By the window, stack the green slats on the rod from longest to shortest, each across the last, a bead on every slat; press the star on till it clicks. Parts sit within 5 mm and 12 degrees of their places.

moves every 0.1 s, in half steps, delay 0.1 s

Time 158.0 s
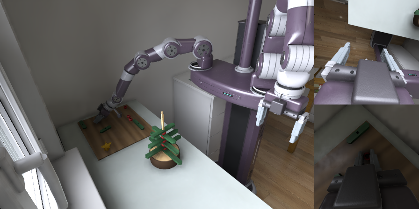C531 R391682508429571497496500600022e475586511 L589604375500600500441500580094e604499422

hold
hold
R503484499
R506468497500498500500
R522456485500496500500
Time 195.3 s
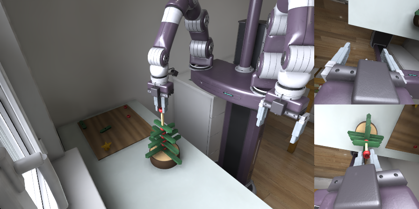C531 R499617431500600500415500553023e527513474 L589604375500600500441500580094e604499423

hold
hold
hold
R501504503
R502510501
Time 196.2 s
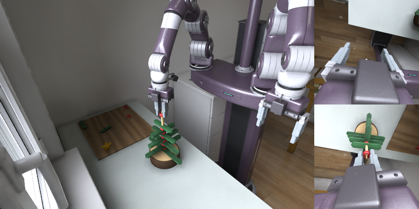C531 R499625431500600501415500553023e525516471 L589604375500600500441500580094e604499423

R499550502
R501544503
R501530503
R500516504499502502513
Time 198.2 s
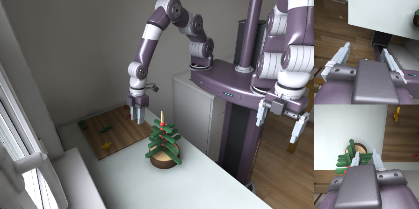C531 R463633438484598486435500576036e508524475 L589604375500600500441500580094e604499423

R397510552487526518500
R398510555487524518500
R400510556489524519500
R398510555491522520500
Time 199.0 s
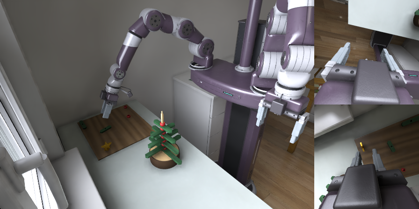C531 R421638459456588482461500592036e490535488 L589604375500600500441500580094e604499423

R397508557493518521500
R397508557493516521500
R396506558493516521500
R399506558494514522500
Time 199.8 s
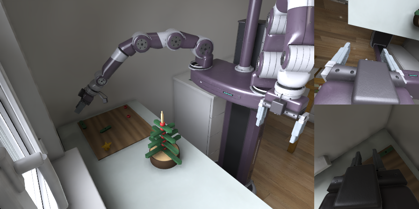C531 R378643481430570487482500598036e476564500 L589604375500600500441500580094e604499423

R448510530499506513500
R470506517500504509500
R488502509
R497498505
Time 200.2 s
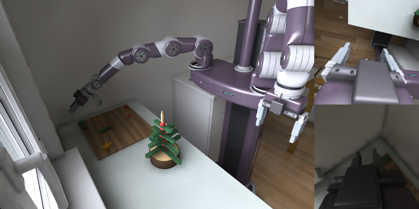C531 R370645485426566489485500599036e474575502 L589604375500600500441500580094e604499423

hold
hold
hold
R503498499
R503502499e498502499 L502502501e499502497
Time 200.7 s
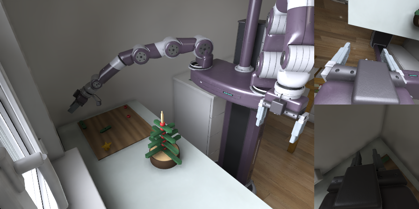C531 R370645485426566489485500599036e474575502 L589604375500600500441500580094e604499423

R503512499e498512499 L502514501e499512497
R503526499e500530500 L503528499e498526495
R502538501e500544500 L503540499e498534492
R502538501e500542500 L502540501e497534494
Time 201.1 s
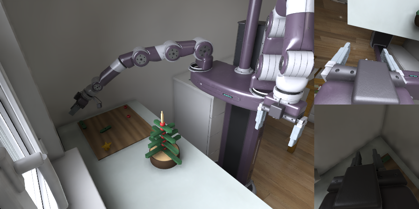C531 R370652485426566489485500599036e474581502 L589611375500600500441500580094e604504422

R503532502e500536500 L502534501e498532499
R502526501e500532500 L503528502e500530500
R502524501e500532500 L504526500e500530500
R504528500e500532500 L503528499e500532500
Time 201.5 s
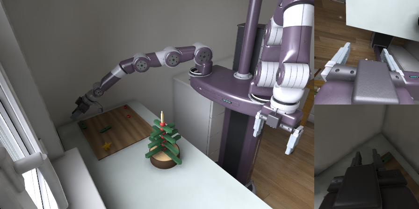C531 R370658485426566489485500599036e474588502 L589617375500600500441500580094e604511422

R503528499e500532500 L502530501e498532499
R503530499e500534500 L502532501e498532499
R502530501e500534500 L502530501e500532500
R502528501e500534500 L503530499e500534500
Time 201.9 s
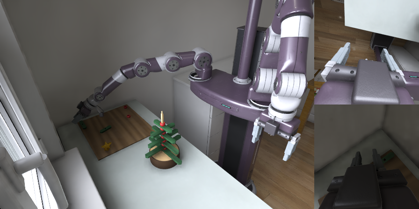C531 R370665485426566489485500599036e474595502 L589624375500600500441500580094e604518422

R502530501e502536501 L503532499e498534499
R503530499e502536501 L502532501e499534497
R503526499e500532500 L502530501e500530500
R502522501e500526500 L502524501e501528503
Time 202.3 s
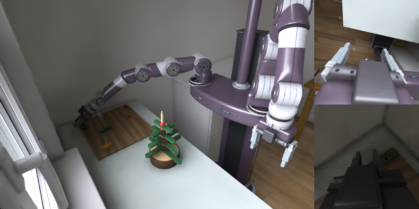C531 R370672485426566489485500599036e474602502 L589631375500600500441500580094e604525422

R503512502e500516500 L504514500e504526509
Le503516506
hold
hold
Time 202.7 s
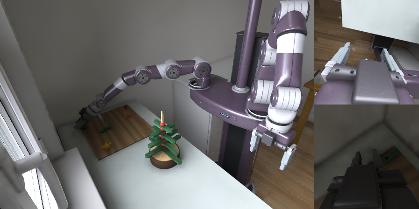C531 R370674485425566489485500599036e474603502 L589633375500600500441500580094e604528423

L500500500
hold
R503506499
R503516499
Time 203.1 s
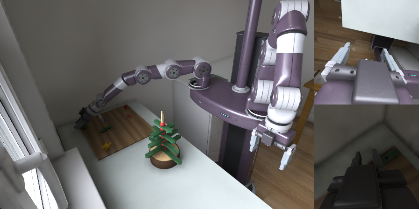C531 R370674485426566489485500599036e474604502 L589633375500600500441500580094e604528423

R503524499
R503528499
R503524499
R502516501
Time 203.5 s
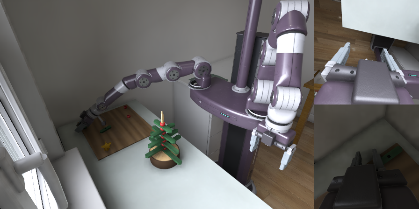C531 R370680485426566489485500599036e475611502 L589633375500600500441500580094e604528423

R507506504
R516502509
R520498509e502474504 Le498502499
R525498509e513484505 Le500504500
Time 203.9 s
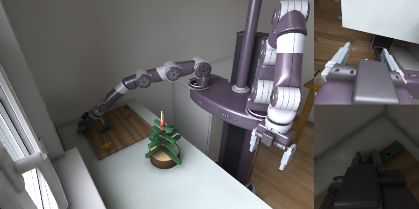C531 R372681486425566489485500599036e475608502 L589633375500600500441500580094e604528423

R529500514500502500500e521494507 Le500504500
R531500518e525496509 Le500504500
R531502522498504499500
R527502525499506497500
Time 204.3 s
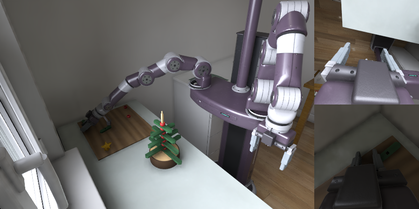C531 R378681490425565490487500599036e480606504 L589633375500600500441500580094e604529424

R524504527
R520504530501504498500
R516504529500506500500
R511504525
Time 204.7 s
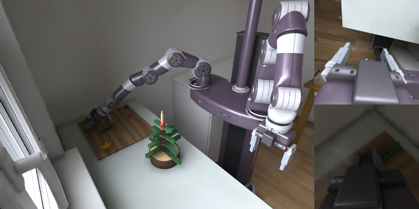C531 R382681495424564492490500599035e485607507 L589633375500600500441500580094e604529423

R506498517499504497500
R504488509
R502478505500502496500
R501468510501502489500
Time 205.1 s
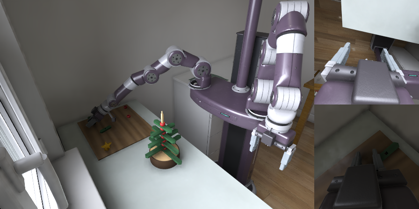C531 R383679498425566494492500600036e485604508 L588633375500600500441500580094e604529424

R502474522501504482500
R503484531502506476500
R506494533501506473500
R506496531500506475500
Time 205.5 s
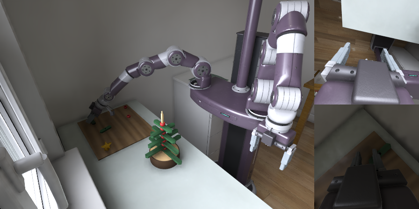C531 R383676504439579497496500600036e479594510 L589633375500600500441500580094e604529424

R505496524500504479500
R505496516501502487500
R502496508501502494500
hold
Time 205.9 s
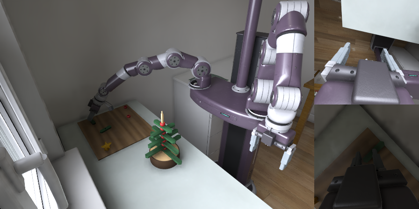C531 R383675507445584498497500600036e477595511 L589633375500600500441500580094e604529424

R502498501
hold
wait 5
R503496499
R504496498
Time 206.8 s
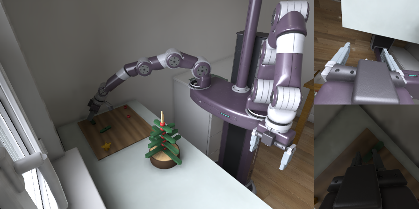C531 R383675507445584499498500600036e477596511 L589633375500600500441500580094e604529424

hold
hold
R500498500
R492498493500498504500
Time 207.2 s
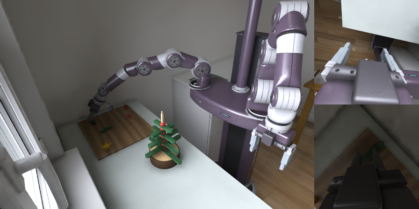C531 R383675507445584499498500600036e477596511 L589633375500600500441500580094e604529424

R482498487499496511500
R471506479498494515500
R464512475499492518500
R476522482499494513500
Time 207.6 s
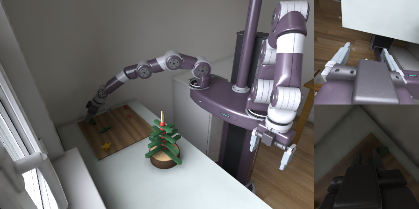C531 R377677503438578496493500600036e476603510 L589633375500600500441500580094e604529424

R492526493
R501520498
R503510502
R512504507
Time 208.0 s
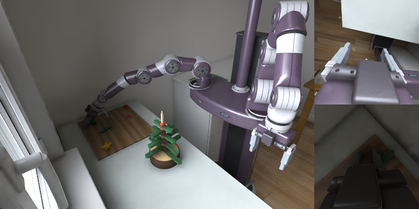C531 R376682502436577495492500600036e476608510 L589633375500600500441500580094e604529424

R521500512500502500500
R524496514
R529498514500502500500
R536500518500504500500
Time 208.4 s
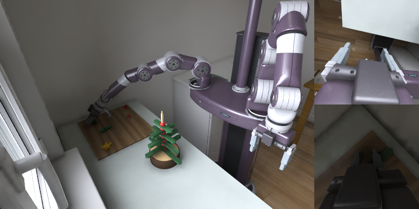C531 R381682505435576496493500600036e477602511 L589633375500600500441500580094e604529424

R540502523
R545502526501504498500
R550500529
R556502532499506497500
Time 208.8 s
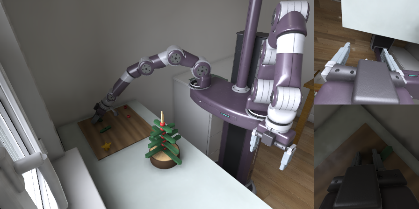C531 R390682510435576498496499600036e481593513 L589633375500600500441500580094e604529424

R556502532498506499500e511458513 Le500502500
R556500532500506500500
R557502532498506499500
R556500532499506497500
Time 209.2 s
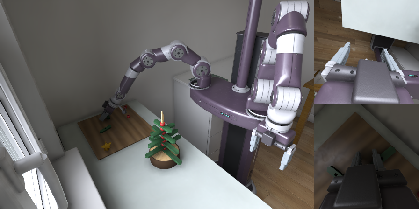C531 R402682516435576500501500600036e484584516 L589633375500600500441500580094e604529424

R552500530501506498500
R547502527500506500500
R542504524499506497500
R533502519499504497500
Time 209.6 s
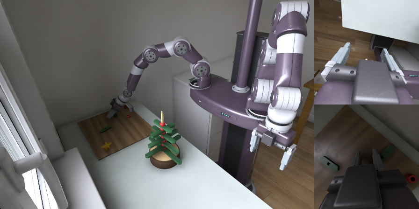C531 R412682522435576503505500600036e488580518 L589633375500600500441500580094e604529424

R522500515
R510488506500502500500
R503480502
R499472502496506495500
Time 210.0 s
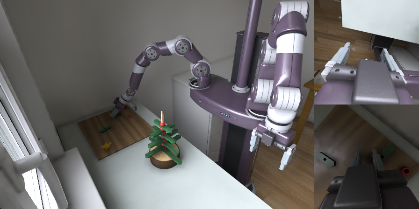C531 R415680524436576504506500600036e489577519 L589633375500600500441500580094e604529424

R501472503492510491500
R504480505487516486500
R507490508486520480500
R507496511484524479500
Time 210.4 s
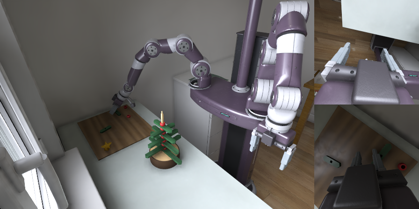C531 R415676525445583504518507598036e490573520 L589633375500600500441500580094e604529424

R506496510484524479500e484490507 Le500502500
R508496509485526478500
R510500510487526479500
R508500509488526480500
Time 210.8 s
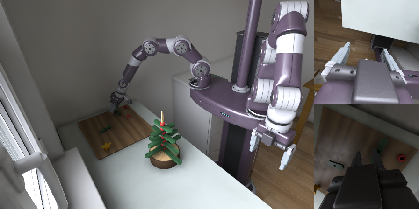C531 R417676527459591504538513592036e487572521 L589633375500600500441500580094e604529424

R508498509488526480500
R508498509489526478500
R508500509489528478500
R508500509491528479500
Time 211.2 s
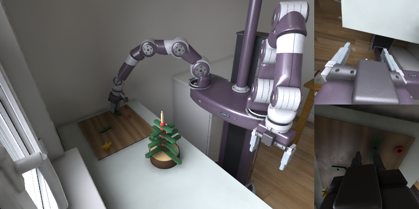C531 R418677529475597503558513581036e484574522 L589633375500600500441500580094e604529424

R508500509493528480500
R511500509493528480500
R511500509493526480500
R509500508496524482500
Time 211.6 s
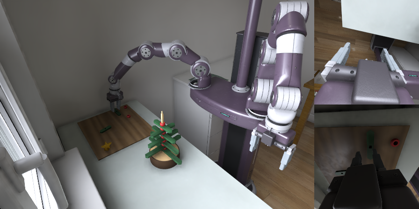C531 R420677531491600501575507566036e481578524 L589633375500600500441500580094e604529424

R508500507497520485500
R507498504497514489500
R503498502499508493500
hold
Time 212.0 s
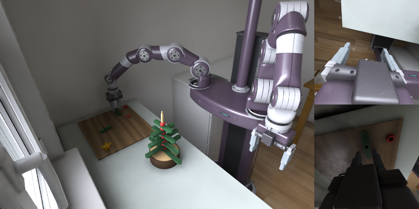C531 R421677532500600500582500557036e479582524 L589633375500600500441500580094e604529424

R503498499500502500500
hold
hold
hold
hold
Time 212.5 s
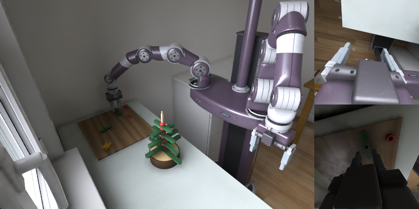C531 R421677532500600500583500556036e479582524 L589633375500600500441500580094e604529424

hold
R499500506500498500500
R496504511500496500500
R496512511500496500500
R499518511
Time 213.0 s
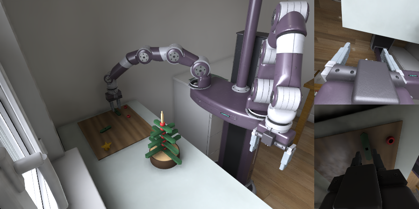C531 R420679533500600500581500558036e478585525 L589633375500600500441500580094e604529424

R499520506
R501520503
R503516499
R503508499
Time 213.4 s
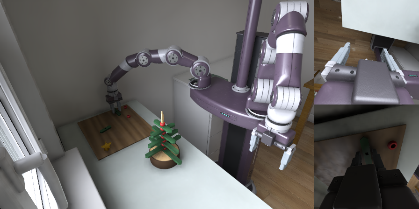C531 R420683534500600500581500558036e477589526 L589633375500600500441500580094e604529424

R503502499
R502500501
hold
R502498501500500500477
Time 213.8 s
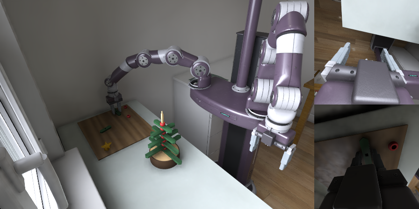C531 R419684534500600500581500558036e477589526 L589633375500600500441500580094e604529424

hold
hold
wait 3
R503494499 L503496499
R503482499e498480499 L503486499e499484497
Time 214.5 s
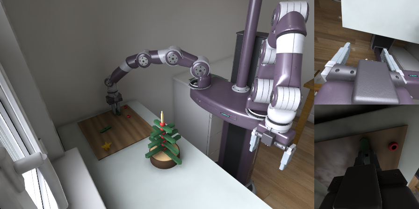C531 R420684534500600500581500558022e477589526 L589633375500600500441500580094e604529424

R501468498e497466501 L503470499e499468497
R500454500e498456499 L504456500e499452497
R503446499e502448501 L503448502e500450500
R502436501e503442499 L503440499e502448505
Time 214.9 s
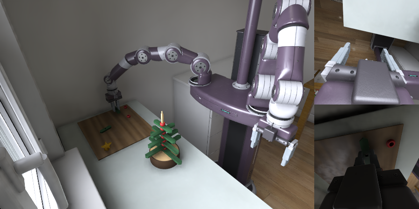C531 R419675534500600500581500558022e477580526 L589624375500600500441500580094e604520424

R503442499e503448499 L503444499e502452505
R503450499e500454500 L503452499e500456500
R503456499e500458500 L503458499e499456497
R502456501e500458500 L503460499e499456497
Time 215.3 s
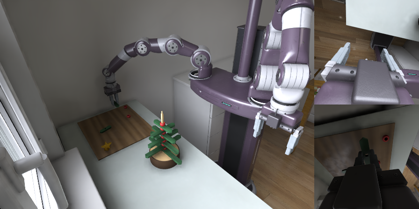C531 R419665534500600500581500558022e477569526 L589613375500600500441500580094e605510424

R502456501e500456500 L502458501e500456500
R503462499e500462500 L502462501e499458497
R503474499e500474500 L504476500e498468492
L504490500
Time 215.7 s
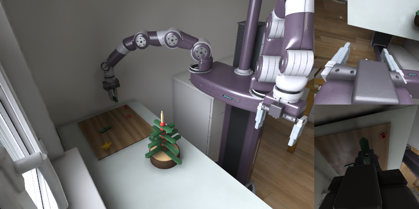C531 R419657534500600500581500558022e477561526 L589605375500600500441500580094e604501424

hold
hold
hold
hold
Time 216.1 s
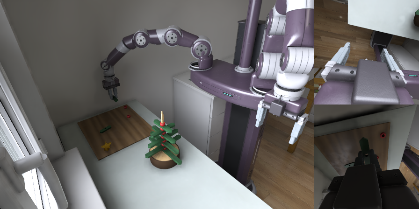C531 R419657534500600500581500558022e477561526 L589605375500600500441500580094e604501424

R505480498500498500500
R507466492500496500500
R517458473500490500500
R530456450500482500500
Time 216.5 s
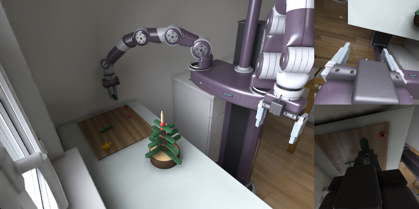C531 R421651532500600500579500561022e478555524 L589605375500600500441500580094e604501424

R544454431500474500500
R553452415500468500500
R557454408499464497500
R557456408499464497500
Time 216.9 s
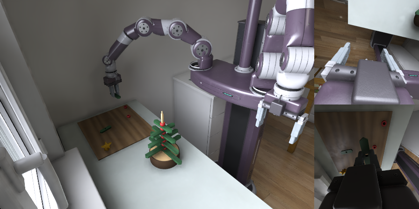C531 R429643517499600501566500575022e485540515 L589605375500600500441500580094e604501424

R557458408499462497500
R556458410499462497500
R557460411498460499500
R558460413498460499500
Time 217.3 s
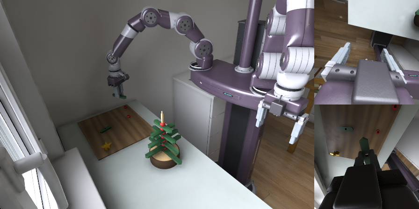C531 R440634498499600501543500590022e493529504 L589605375500600500441500580094e604501424

R561462417499460497500
R560464419499462497500
R560464422499462497500
R563466425498460499500
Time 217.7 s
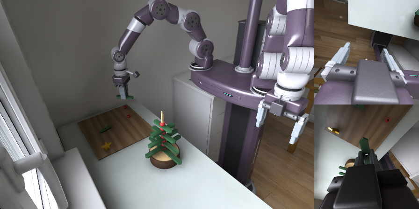C531 R454625478499600500511500599022e503522496 L589605375500600500441500580094e604501424

R565468429498460499500
R567468430501460498500
R568470433501462498500
R569472435499462497500
